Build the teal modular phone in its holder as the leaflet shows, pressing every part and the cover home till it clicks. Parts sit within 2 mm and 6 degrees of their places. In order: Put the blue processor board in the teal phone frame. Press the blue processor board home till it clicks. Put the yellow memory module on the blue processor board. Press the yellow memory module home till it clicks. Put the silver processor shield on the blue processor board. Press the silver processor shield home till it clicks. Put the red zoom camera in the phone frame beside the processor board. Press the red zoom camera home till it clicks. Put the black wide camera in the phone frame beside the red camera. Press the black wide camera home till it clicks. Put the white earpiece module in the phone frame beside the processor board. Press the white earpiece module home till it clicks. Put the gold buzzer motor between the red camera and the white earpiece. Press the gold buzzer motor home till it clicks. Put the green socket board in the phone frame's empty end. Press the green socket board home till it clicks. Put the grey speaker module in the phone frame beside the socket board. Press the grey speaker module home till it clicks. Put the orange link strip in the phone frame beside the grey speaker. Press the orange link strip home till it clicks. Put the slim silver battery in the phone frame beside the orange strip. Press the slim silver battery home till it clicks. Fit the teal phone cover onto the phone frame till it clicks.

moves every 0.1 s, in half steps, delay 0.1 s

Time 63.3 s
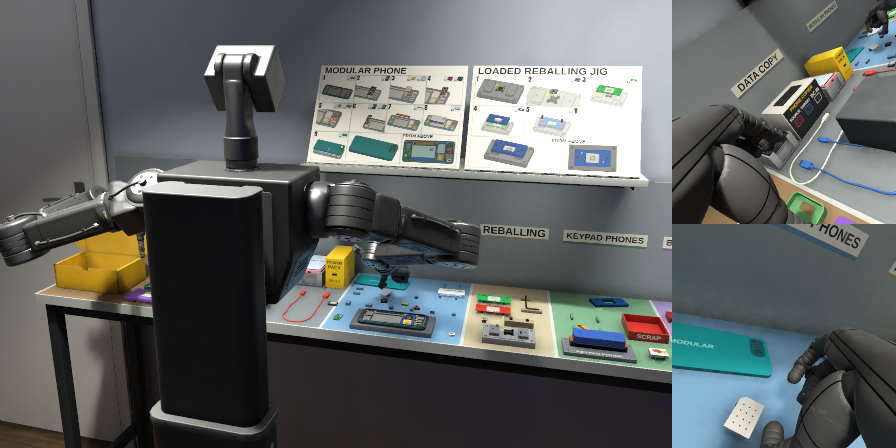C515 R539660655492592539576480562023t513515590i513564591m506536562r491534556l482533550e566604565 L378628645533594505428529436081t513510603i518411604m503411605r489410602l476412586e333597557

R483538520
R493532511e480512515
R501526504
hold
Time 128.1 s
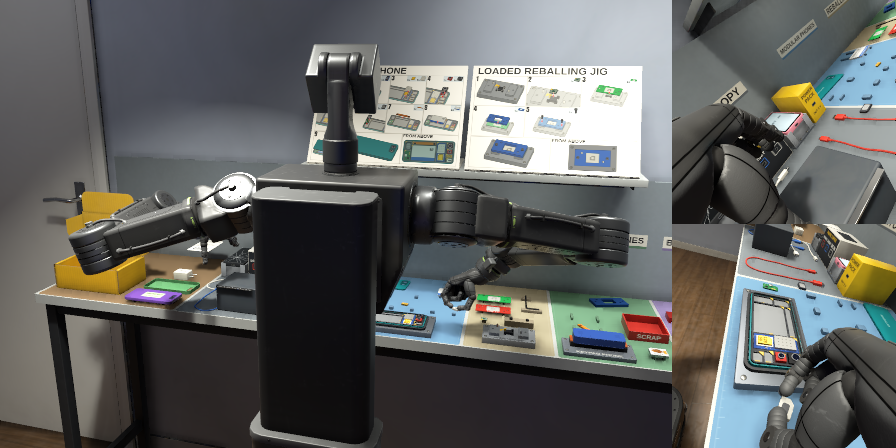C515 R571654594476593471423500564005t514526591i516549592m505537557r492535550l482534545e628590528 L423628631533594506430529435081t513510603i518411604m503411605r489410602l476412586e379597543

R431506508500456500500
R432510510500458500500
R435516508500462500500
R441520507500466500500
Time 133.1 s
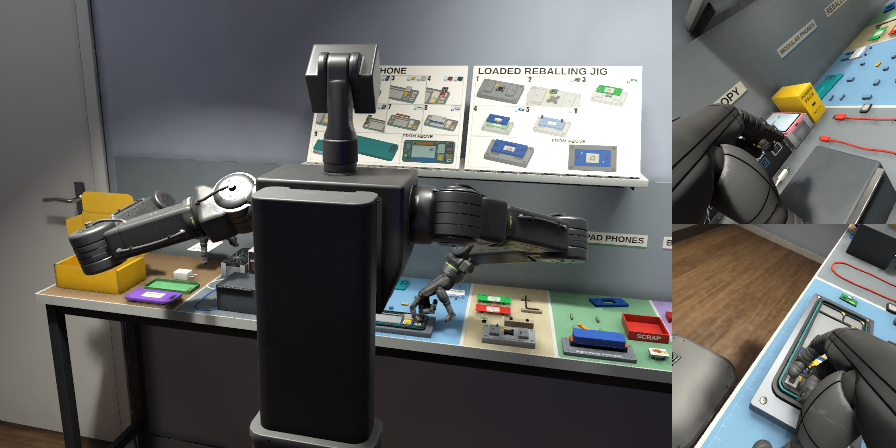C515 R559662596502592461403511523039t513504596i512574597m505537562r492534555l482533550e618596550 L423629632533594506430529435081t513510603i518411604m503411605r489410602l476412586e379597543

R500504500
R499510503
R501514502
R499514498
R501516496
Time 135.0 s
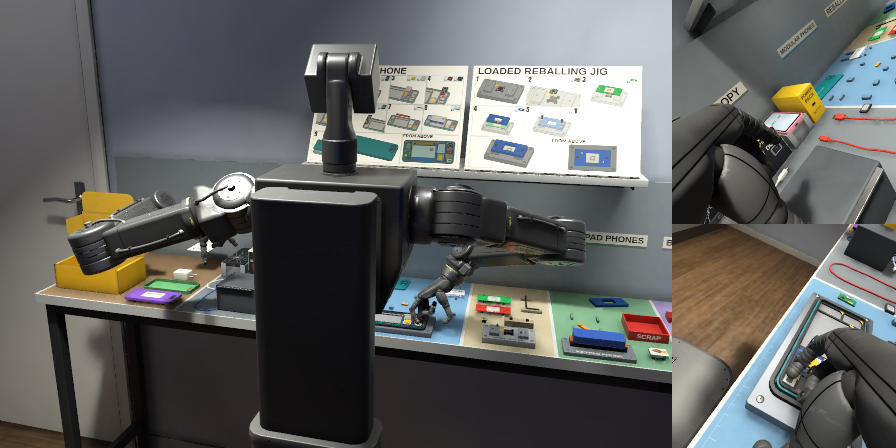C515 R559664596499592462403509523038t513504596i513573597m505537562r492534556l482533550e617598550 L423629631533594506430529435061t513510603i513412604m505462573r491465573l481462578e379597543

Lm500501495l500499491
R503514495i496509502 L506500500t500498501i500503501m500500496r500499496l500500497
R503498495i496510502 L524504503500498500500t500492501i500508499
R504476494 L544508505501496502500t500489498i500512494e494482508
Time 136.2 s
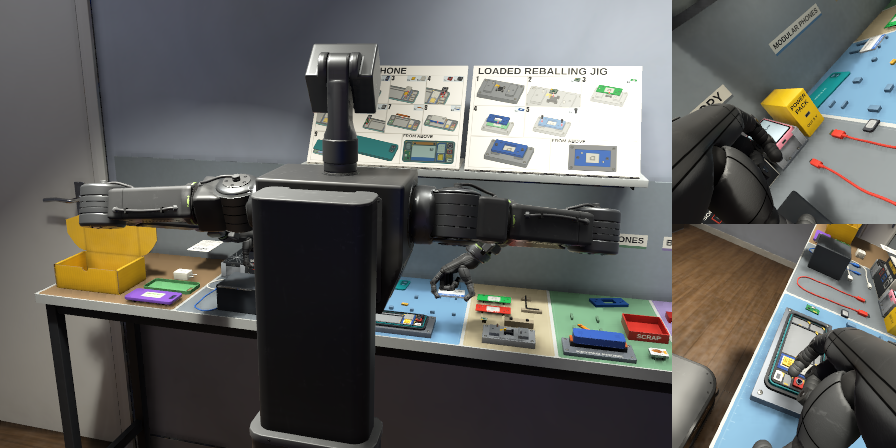C515 R572645592489594468409504541039t513504596i513575597m505537562r492534556l482533550e627586533 L452636635528595512436528428030t513494597i514441591m505463562r492466555l482467550e378579560

R574486474513534506500 L612520508502490499500t501489497i500503500
R579486470513536508500 L617520510500488500500t501489499
R584482468515538506500 L624518512497488499500t501491500
R586478468515540506500 L628516513493488498500i500501500
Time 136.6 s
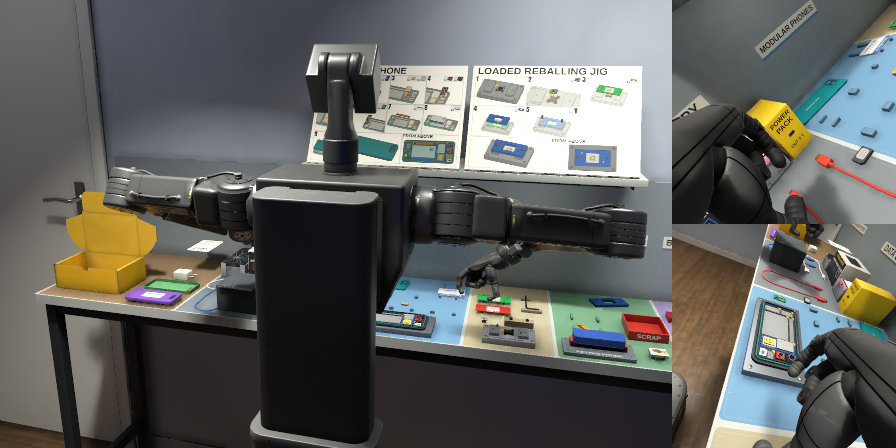C515 R583643589480595477418497558039t513504596i513575597m505537562r492534556l482533550e631582516 L470640636527595513439527425017t514484591i515446591m505463562r492466555l482467550e386576580

R586474468516540505500 L629514515489488497500t500495498i501510496m500500499r500500499l500500499
R586472468516540505500 L629512515485488499500t500501500i499500500m500500501r500501500l500499500
R586470468518540503500 L627510515480488498500t500499499i500502499m500500501r499500500
R586468468518540503500 L625506516478488497500t500499501i499495502m500500501r500500501
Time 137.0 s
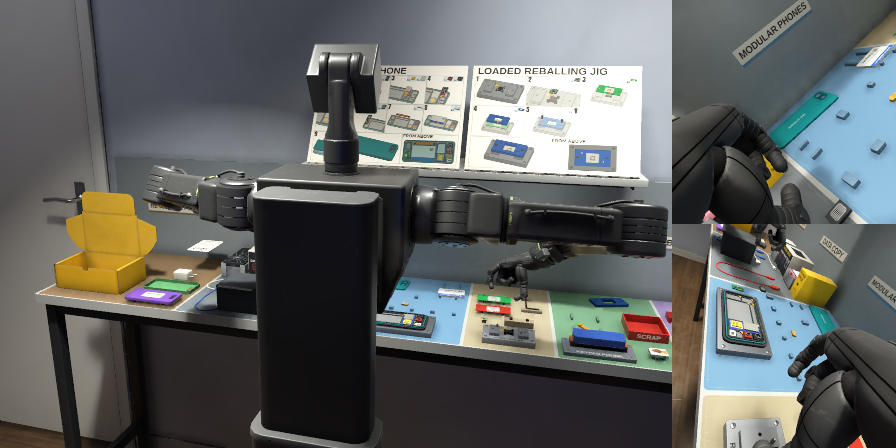C515 R601638583472596494438486577039t513504596i513575597m505537562r492534556l482533550e630576499 L495644639527596509446522419005t514475590i516452590m505463562r492466555l482467550e403579600

R584466468517540501500 L625506516477490495500
R580466468515538501500e477480436 L625508516477490493500l500501500e624506557
R572468470515536499500 L623512517477490493500
R563472475513530500500 L619520516477490493500
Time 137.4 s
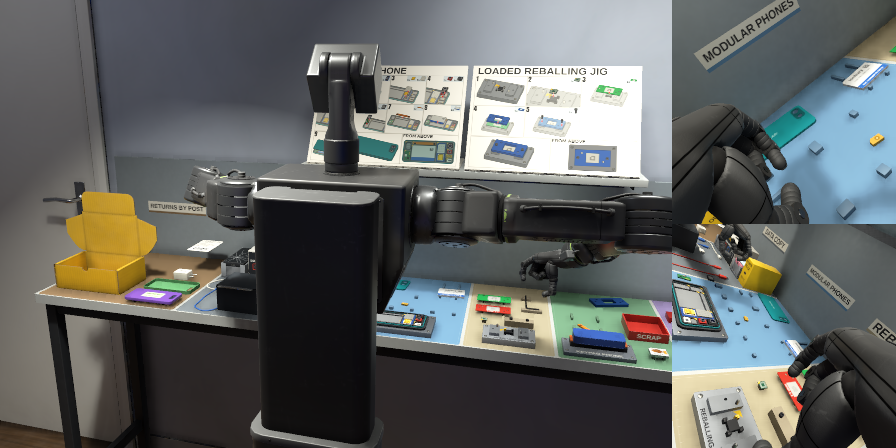C515 R616632578471595511458477588039t513504596i513575597m505537562r492534556l482533550e626570486 L518645642529596497451512414007t514474591i515447592m505463563r492466556l482467550e423581612

R548478480510524499500 L607532513479492494500
R528488489 L588548511485494494500
R509494495 L562558509491494497500
L533560506495496497500e552538498
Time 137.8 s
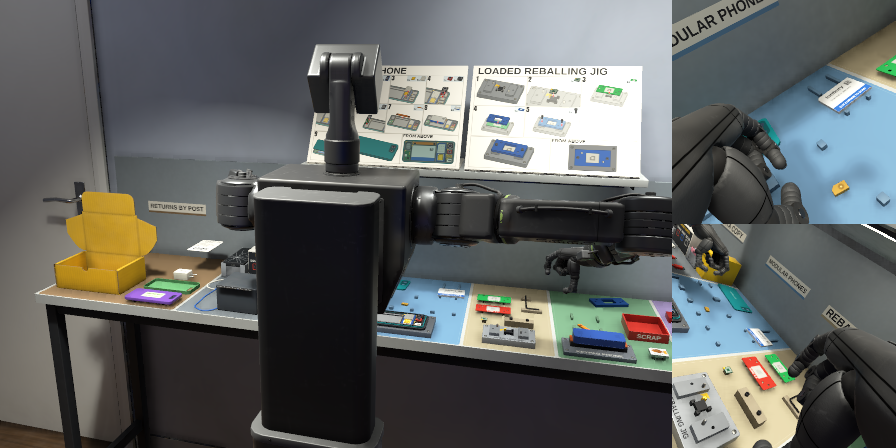C515 R626629575474594522472471592039t513504596i513575597m505537562r492534556l482533550e623569479 L539651644533593486455502410007t515474591i515447592m505463563r492466556l482468550e443585617

L514548504
L503528501
L498512501
hold
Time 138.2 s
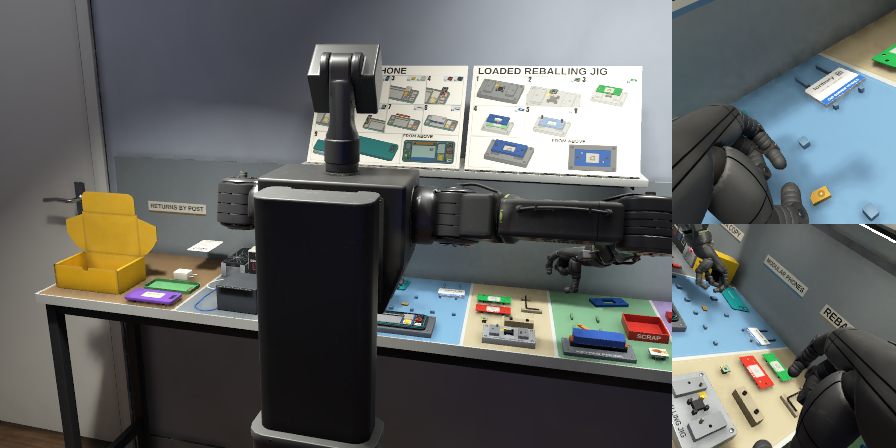C515 R626628575475594522473471592039t513504596i513575597m505537562r492534556l482533550e623569479 L544660645534593484457500410007t515474591i515447592m505463563r492466556l482468550e450590617

hold
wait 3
R494498500 L496498499
L494498500
R494498500
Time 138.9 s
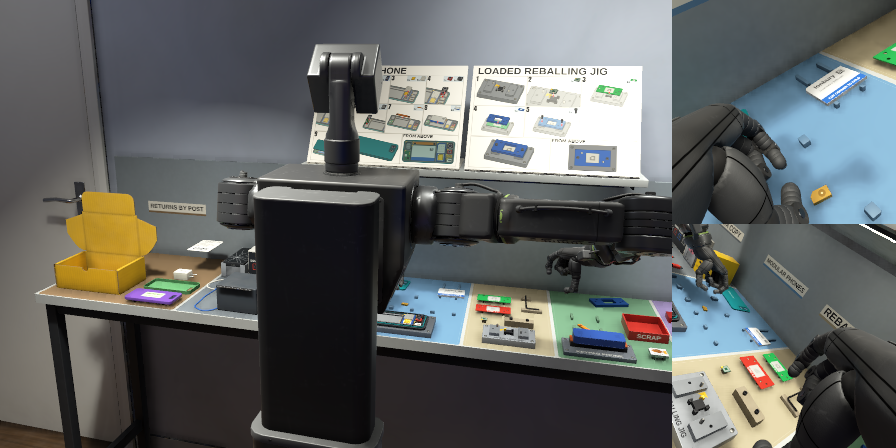C515 R626628575474594522473471592039t513504596i513575597m505537562r492534556l482533550e623569479 L544660645534593484457500410007t515474591i515447592m505463563r492466556l482468550e450591617

hold
hold
hold
L510510492
L521524487
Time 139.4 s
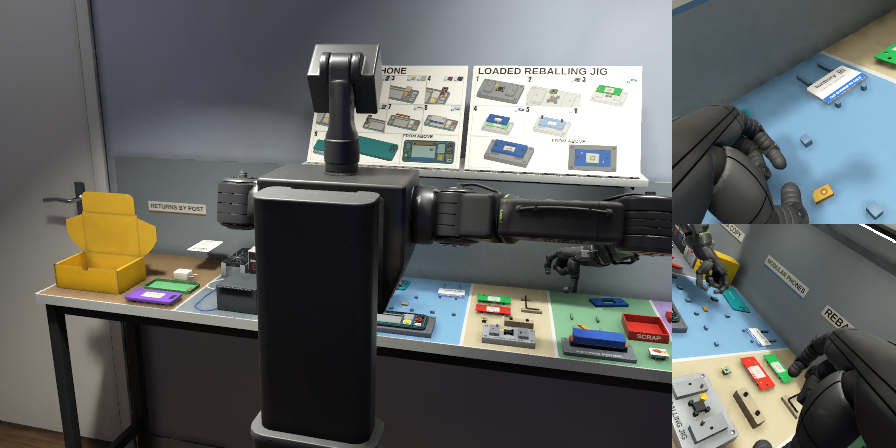C515 R626628575474594522473471592039t513504596i513575597m505537562r492534556l482533550e623569479 L543660645534593484457500410007t515474591i515447592m505463563r492466556l482468550e450591617

L526538483
L524546484
L515542489
L506534494
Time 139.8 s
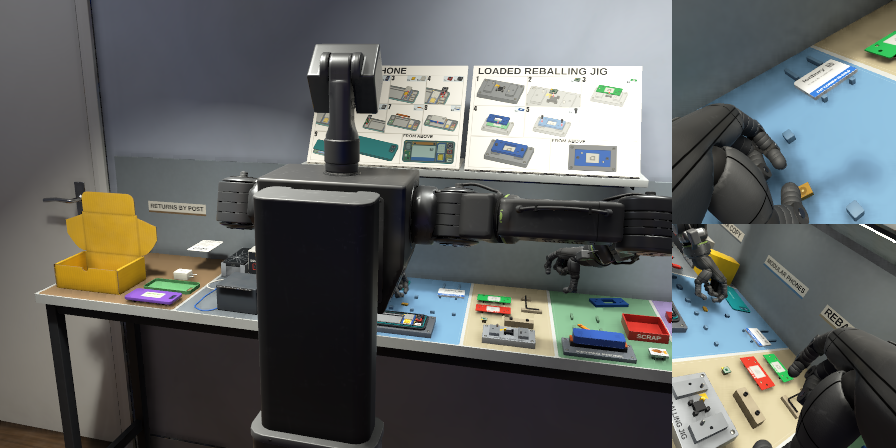C515 R626628575475594522473471592039t513504596i513575597m505537562r492534556l482533550e623569479 L547666643534593484457500410007t515474591i515447592m505463563r492466556l482468550e454596615

L501520496
hold
hold
hold
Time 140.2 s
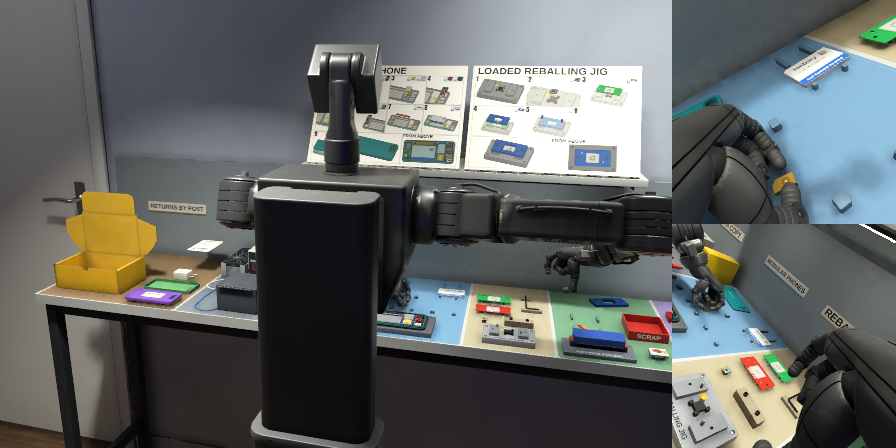C515 R626628575475594522473471592039t513504596i513575597m505537562r492534556l482533550e623569479 L549671642534593484457500410007t515474591i515447592m505463563r492466556l482468550e456599614

Lt500497500i500503500
Lt500495500i501505500
hold
Li501505500
Lt500498500i500505500
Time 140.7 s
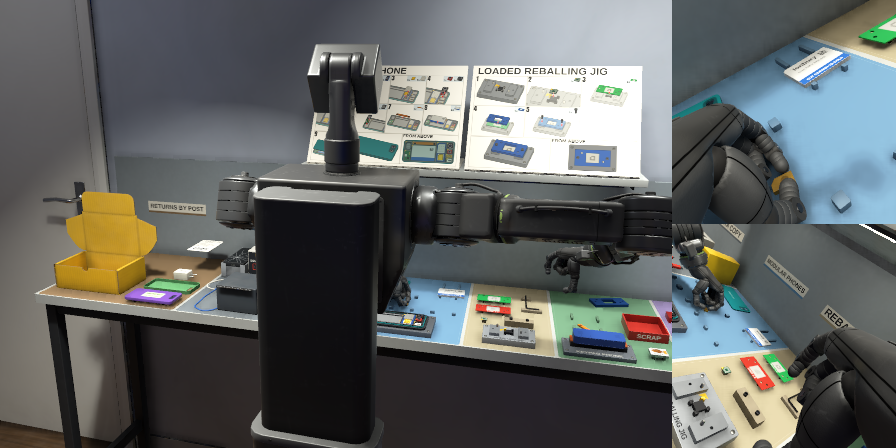C515 R626628575474594522473471592039t513504596i513575597m505537562r492534556l482533550e623569479 L549671642534593484457500410000t515470591i516451592m505464563r492466556l482468550e456599614

Lt500501499i500501499
L497500499t500498497i500503497m500500498r500500498l501499499
Lt501495496i501505496m500500497l501500498
Lr500500497
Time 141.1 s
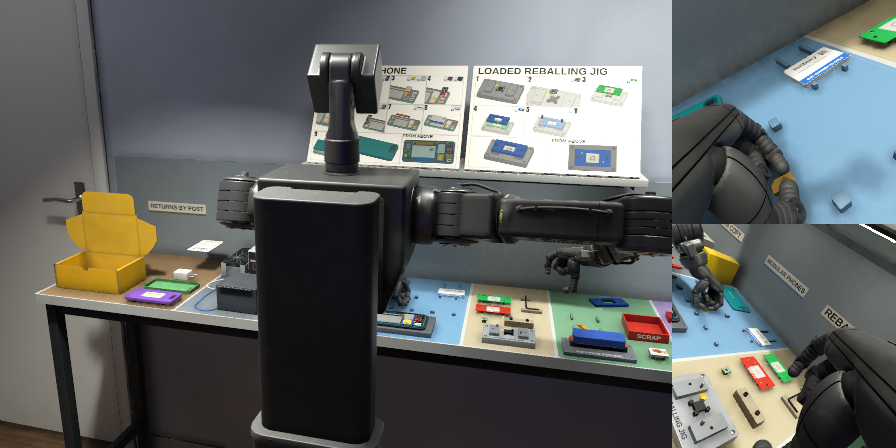C515 R626628575474594522473471592039t513504596i513575597m505537562r492534556l482533550e623569479 L549671642534593484457500410001t514471590i515452591m505463562r492466555l482467550e456599614

Lt501494498m500500497l501500498
Lm500500497r500500498l501500498
Lr500500498
Lm500500497r500500498l500500498
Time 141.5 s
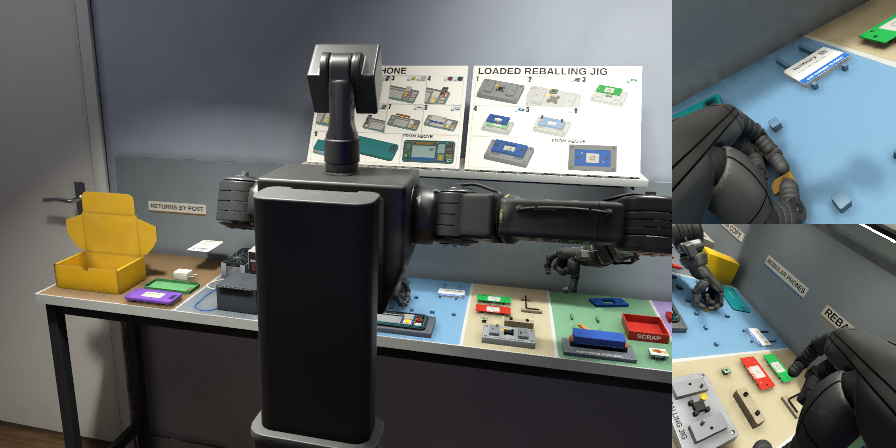C515 R626628575474594522473471592039t513504596i513575597m505537562r492534556l482533550e623569479 L549671642534593484457500410001t515471591i515452591m505463558r492466553l483467547e456599614

hold
L497496499m500500497r500500498l500500498
L497484497
L498470492
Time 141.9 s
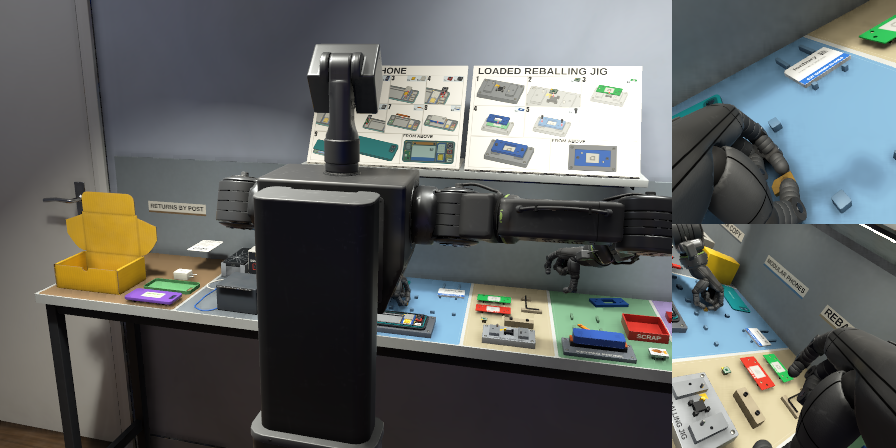C515 R626628575474594522473471592039t513504596i513575597m505537562r492534556l482533550e623569479 L549671642534593484457500410001t515471591i515452591m505463555r492467550l482467545e456599614

L501456477502498499500t500494497m500499498r500499498l500499499e490476508
L502452455504496499500
L505458425506490498500
L508470401506486498500
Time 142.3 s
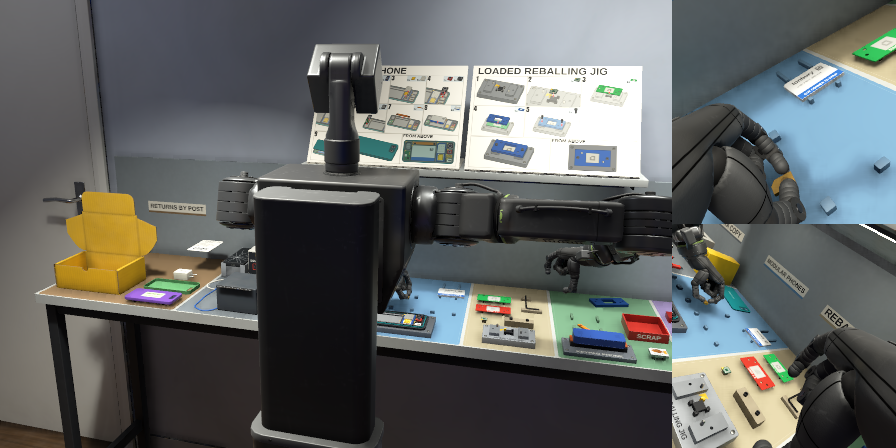C515 R626628575474594522473471592039t513504596i513575597m505537562r492534556l482533550e623569479 L549663637534593486459502409001t514471591i515452591m505462553r492466549l482466544e454596615

L510478383506484498500r499499499l500499499e514526491
L512484376502484499500
L512490382498486501500
L510498394492488501500
